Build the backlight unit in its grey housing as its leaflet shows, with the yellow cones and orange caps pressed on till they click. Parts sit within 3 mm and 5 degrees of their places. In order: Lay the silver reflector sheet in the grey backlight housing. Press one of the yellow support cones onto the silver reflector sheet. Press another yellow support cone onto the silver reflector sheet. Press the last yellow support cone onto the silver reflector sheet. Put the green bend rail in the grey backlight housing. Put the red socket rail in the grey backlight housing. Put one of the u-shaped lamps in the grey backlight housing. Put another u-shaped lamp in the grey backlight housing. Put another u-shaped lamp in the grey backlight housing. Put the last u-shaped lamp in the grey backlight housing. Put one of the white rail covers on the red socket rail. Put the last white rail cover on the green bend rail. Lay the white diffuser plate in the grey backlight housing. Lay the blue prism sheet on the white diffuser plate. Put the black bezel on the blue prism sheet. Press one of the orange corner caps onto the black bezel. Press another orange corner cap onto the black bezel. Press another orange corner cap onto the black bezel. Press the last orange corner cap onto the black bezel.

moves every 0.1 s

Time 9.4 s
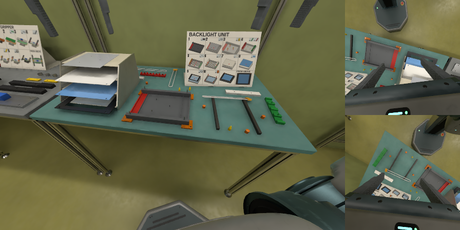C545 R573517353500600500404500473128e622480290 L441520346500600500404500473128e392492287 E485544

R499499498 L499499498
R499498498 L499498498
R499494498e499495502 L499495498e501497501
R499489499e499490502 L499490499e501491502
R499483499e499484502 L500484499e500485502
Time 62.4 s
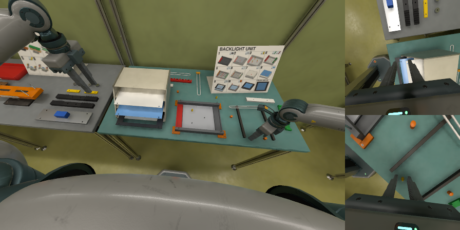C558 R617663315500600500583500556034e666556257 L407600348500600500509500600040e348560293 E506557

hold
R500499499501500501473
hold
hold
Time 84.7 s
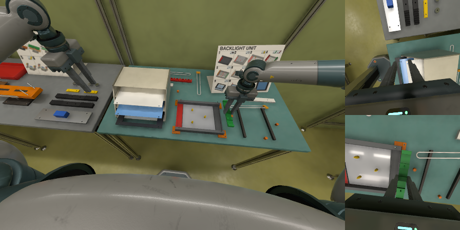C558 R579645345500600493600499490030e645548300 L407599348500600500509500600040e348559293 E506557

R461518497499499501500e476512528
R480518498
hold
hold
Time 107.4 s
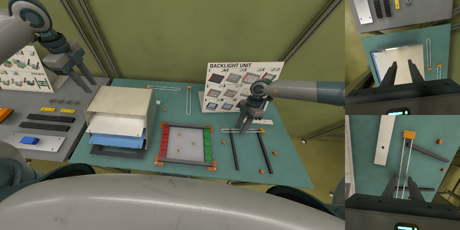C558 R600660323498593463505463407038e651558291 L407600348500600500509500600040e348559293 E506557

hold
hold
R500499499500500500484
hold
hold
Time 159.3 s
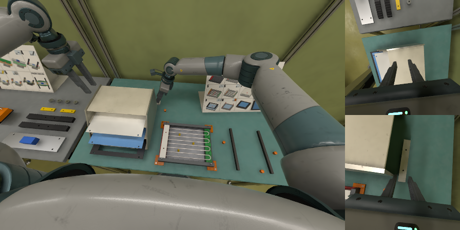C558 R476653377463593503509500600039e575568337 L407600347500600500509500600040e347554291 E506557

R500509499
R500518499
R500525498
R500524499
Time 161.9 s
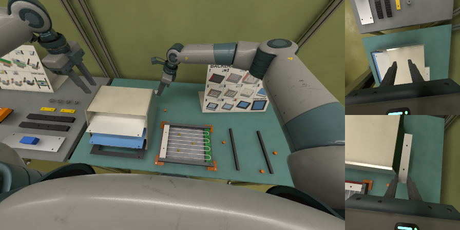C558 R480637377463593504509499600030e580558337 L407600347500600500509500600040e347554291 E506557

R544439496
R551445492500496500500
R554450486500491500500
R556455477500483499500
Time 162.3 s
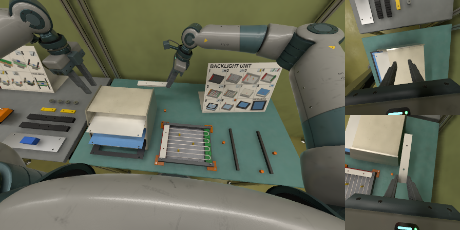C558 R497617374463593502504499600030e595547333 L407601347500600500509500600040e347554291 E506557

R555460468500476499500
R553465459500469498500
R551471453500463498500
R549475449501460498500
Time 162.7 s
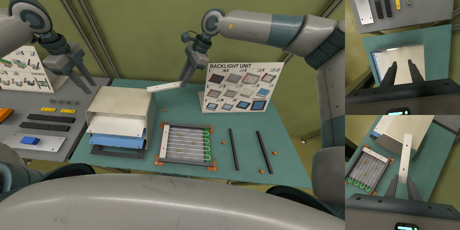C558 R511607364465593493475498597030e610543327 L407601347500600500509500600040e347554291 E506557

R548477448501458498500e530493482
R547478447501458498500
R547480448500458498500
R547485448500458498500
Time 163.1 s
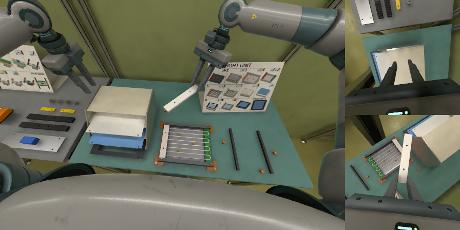C558 R529599346475594479430497571030e620540321 L407600347500600500509500600040e347554291 E506557

R548491449500458498500
R547502450500459498500e521505485
R545514453500461498500e521509485
R539528460500467498500
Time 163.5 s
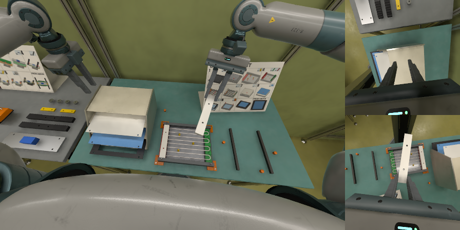C558 R543599330488595472406498534030e628540315 L407600347500600500509500600040e347554291 E506557

R532539467500473498500
R523547476500480499500
R516550483500486499500
R510551489500492500500
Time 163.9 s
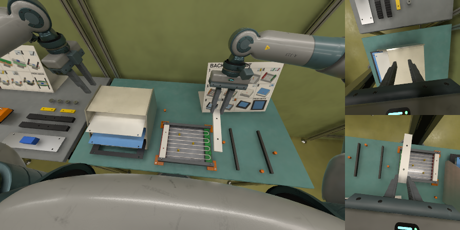C558 R551614323496595470401500512030e632549313 L407600347500600500509500600040e347554291 E506557

R506551493500496500500e501528499
R503551496500498500500
R502550498
R501550499
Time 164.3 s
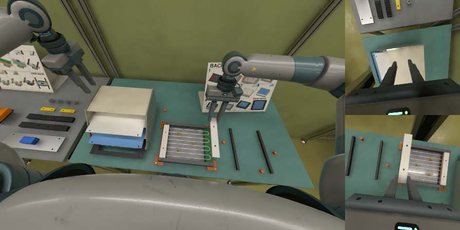C558 R552631322497595470400500509030e633558312 L407600347500600500509500600040e347554291 E506557

R501550499
R500548499
R501544499
R500530498
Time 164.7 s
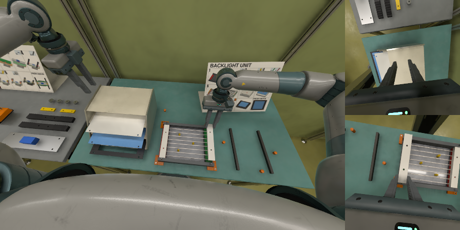C558 R552645322497595470400500509030e632568312 L407600347500600500509500600040e347554291 E506557

Re499506500
R500504499
hold
hold
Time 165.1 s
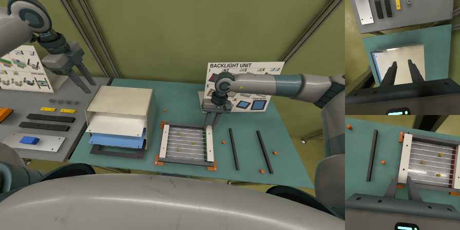C558 R552650322497595470400500509030e631570312 L407600347500600500509500600040e347554291 E506557

hold
R501500499
R501502499
R500505499
R500506498
R500506498499500500500
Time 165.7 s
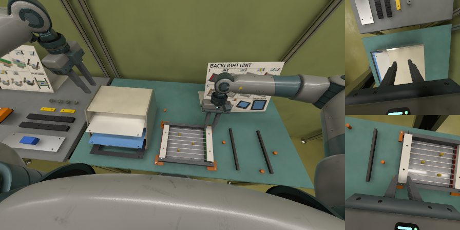C558 R552651322497595470400500509030e631570312 L407600347500600500509500600040e347554291 E506557

R500506497498500500500
R500506497497500500500
R500506498496500500500
R501506499495500501500
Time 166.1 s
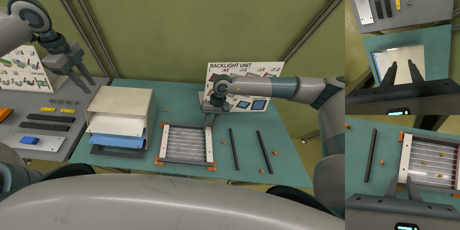C558 R551653321497595467400500509030e630572312 L407600347500600500509500600040e347554291 E506557

R501506499495500501500
R501506499496500501500
R501506499
R501506499
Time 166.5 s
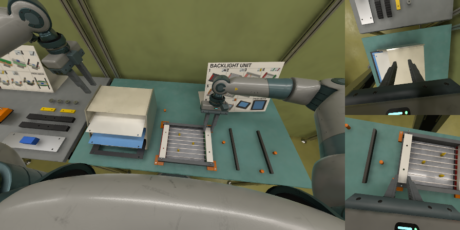C558 R551655322497593463400500509030e629574313 L407600347500600500509500600040e347554291 E506557

R501507499
R501506499
hold
hold
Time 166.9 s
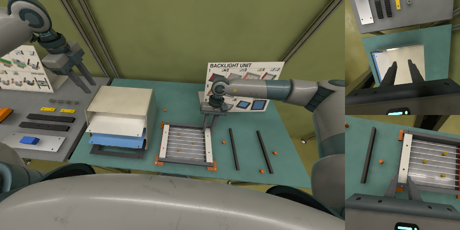C558 R552658322497593463400500509030e629575312 L407600347500600500509500600040e347554291 E506557

hold
R500500499500500500514
R500500499500500500508
hold
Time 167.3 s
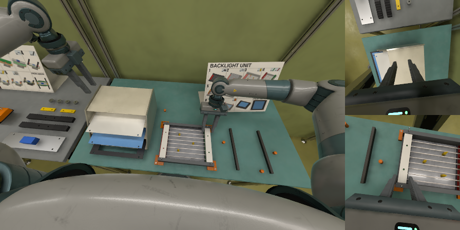C558 R551658322497593463400500509038e629575313 L407600347500600500509500600040e347554291 E506557

hold
R501490499
R501475499
R509459500501505499500
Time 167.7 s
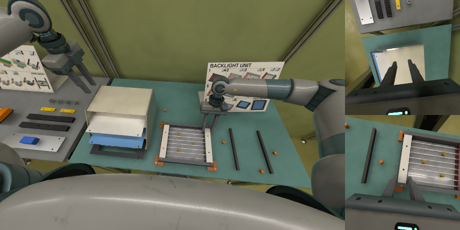C558 R551657322497593463400500509038e629574313 L407600347500600500509500600040e347554291 E506557

R521449501502514497500
R536447502504525495500e536463472
R549450503506534493500
R556454504507539492504
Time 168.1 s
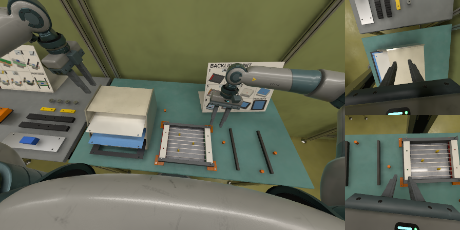C558 R558641322494594466403503526038e640563305 L407600347500600500509500600040e347554291 E506557

R559457504507541491500
R560457505506542491497
R560457505506542491500
R561457505507542491500
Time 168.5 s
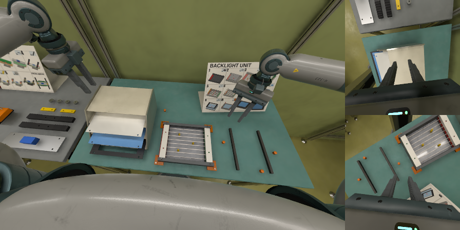C558 R579625325490597480430508571039e654554287 L407600347500600500509500600040e347554291 E506557

R561457504507541491500e525479449
R561457505507541491500e521480452
R561457504507541491500
R560459504507540491500
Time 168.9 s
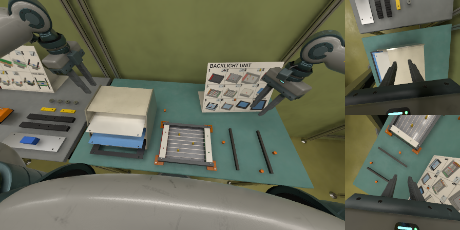C558 R599611327493599492471506596039e662548270 L407600347500600500509500600040e347554291 E506557

R556461504506538491500
R544469503505530493500
R527481501
hold
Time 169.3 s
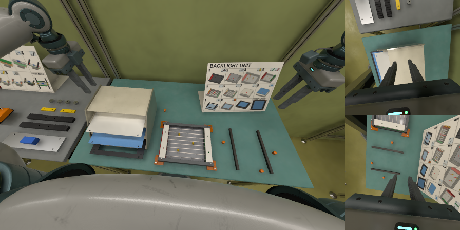C558 R614601329498600499506501600039e665546261 L407600348500600500509500600040e347554292 E506557

R503497499
R500498499500500499500
hold
R500499499
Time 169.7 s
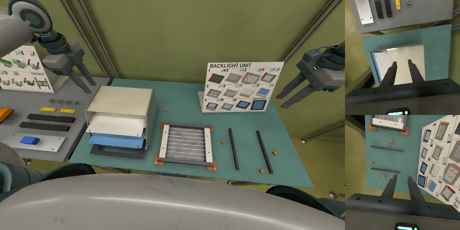C558 R616600329500600500509500600039e665545260 L407600347500600500509500600040e347554291 E506557

B495500500
B487500500
B477500500
B468501500
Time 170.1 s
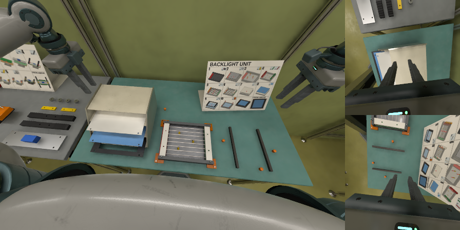C558 R616600328500600499509501600039e665545258 L407600347500600499509501600040e346554290 E506557

B458501500
B450501500
B443501500
B438501500
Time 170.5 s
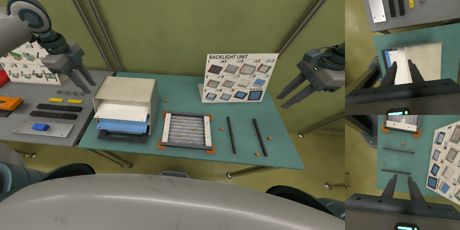C558 R616600328500600500509500600039e665545260 L407600347500600500509500600040e346554291 E506557

B433501500
B429501500
B426501500
B426501500
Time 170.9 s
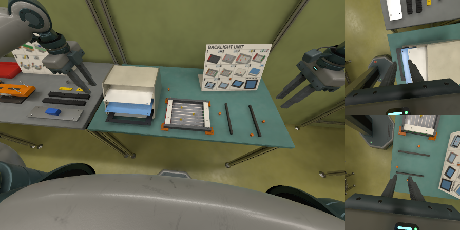C558 R616600328500600500509500600039e664545256 L407600347500600500509500600040e346554287 E506557

B427502500
B428502500
B431501500
B436501500
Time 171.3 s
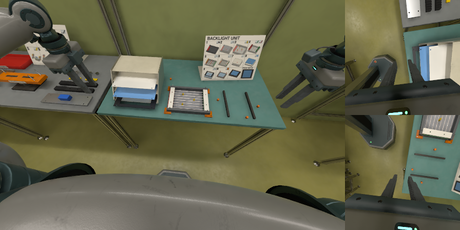C558 R616600329500600500509500600039e665545261 L407600348500600500509500600040e347554292 E506557

B442501500
R500500500 B449501500
B457501500
B465501500
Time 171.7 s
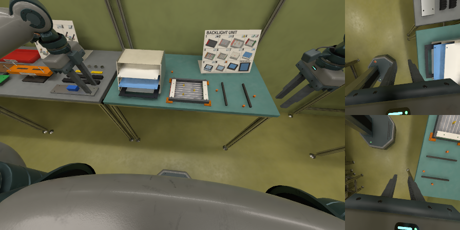C558 R616600329500600500509500600039e665545262 L407600348500600500509500600040e347554293 E506557

B474500500
B484500500
hold
hold
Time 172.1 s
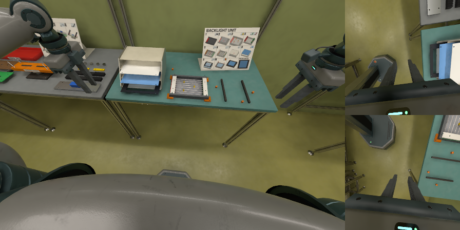C558 R616600330500600500509500600039e665545262 L407600348500600500509500600040e347554293 E506557

hold
hold
hold
hold
